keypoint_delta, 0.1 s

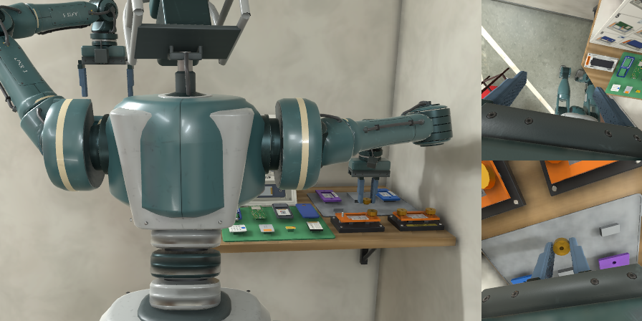R 378 420 1265, 0 100 1, -100 0 -3, 26. L -356 105 1205, 0 100 0, 100 0 4, 110. Base. Camera 1312, 0 23 97, 100 -1 0

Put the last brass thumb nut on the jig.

R491470487488500509510500492 L500500500 B500500500
